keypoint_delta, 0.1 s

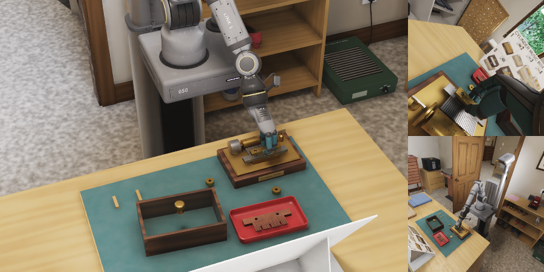R 120 1131 1284, -2 100 0, 32 1 -95, 12, tips 13 25 105, 20 49 106, 6 50 106. Base. Camera 1221, -2 65 76, 100 3 0

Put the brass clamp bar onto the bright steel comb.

R499508500506500490499500512t501510497i499495498m500495498
